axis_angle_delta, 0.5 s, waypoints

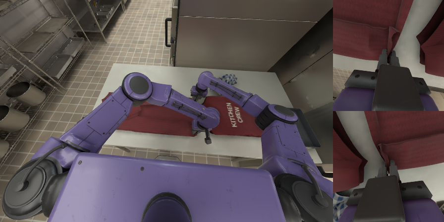R 567 -151 16, 1 8 -100, -1 100 8, 11. L 336 -152 16, 0 8 -100, 1 -100 -8, 13. Base. Head 5 62. Camera 112 7 675, 47 4 -88, 9 -100 0

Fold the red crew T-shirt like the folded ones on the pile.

right position: 0.1 0.2 -0.4; rotation: 0.84 0.54 0.00 0.8; gripper: 1.0
left position: 0.1 0.4 -0.4; rotation: 1.00 0.05 0.01 0.6; gripper: 0.9
base: 0.0 0.0 0.0
